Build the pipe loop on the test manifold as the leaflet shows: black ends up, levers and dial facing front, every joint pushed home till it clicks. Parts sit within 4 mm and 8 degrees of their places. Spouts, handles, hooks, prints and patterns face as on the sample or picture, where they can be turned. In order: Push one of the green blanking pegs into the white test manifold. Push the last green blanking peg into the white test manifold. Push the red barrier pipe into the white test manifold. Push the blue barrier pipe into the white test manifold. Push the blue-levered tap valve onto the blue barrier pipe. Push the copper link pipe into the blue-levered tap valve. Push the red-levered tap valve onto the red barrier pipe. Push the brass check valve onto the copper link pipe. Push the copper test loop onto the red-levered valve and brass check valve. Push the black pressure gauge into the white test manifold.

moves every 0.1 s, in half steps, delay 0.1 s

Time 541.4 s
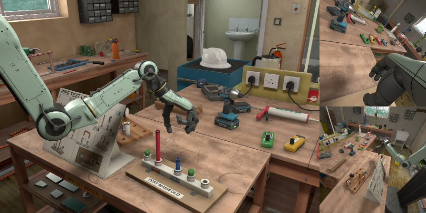C522 R519617491498600496600502505048t520522648i531590650m508590650r487548579e420587445

R475504599501530497500
R467508596502530499500
R461512593502528499500
R453514590502528499500
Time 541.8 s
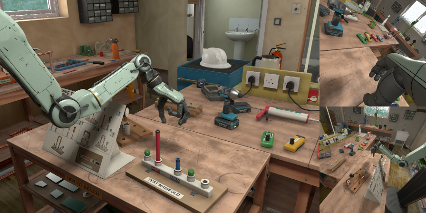C522 R513618510498600496599501484048t520522648i531590650m508590650r487548579e422584454

R445514585502530499500
R438514580502528499500
R434514576502528499500
R429516571502528499500
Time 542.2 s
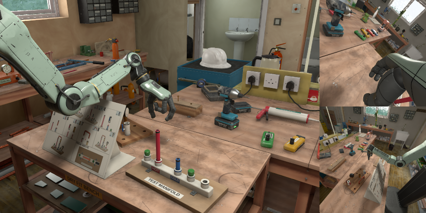C522 R500622529499600498593500463048t520522648i531590650m508590650r487548579e421579467

R424516567502526499500
R419516561503526501500
R415518554501526502500
R412520548501526502500
